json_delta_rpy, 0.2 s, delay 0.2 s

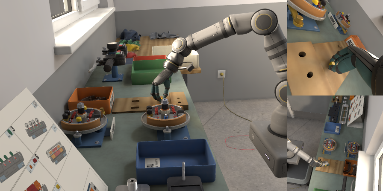R 524 -117 22, 0 0 -100, 90 43 0, 8, tips 13 29 104, 20 49 105, 5 50 105. Base. Camera 569 1071 463, 2 -94 -34, -100 0 -5

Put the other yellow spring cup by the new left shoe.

{"arm": {"position": {"x": 0.2, "y": 34.4, "z": 23.3}, "rotation": {"roll": 0.0, "pitch": 0.0, "yaw": -0.8}, "grip": 0.00}}
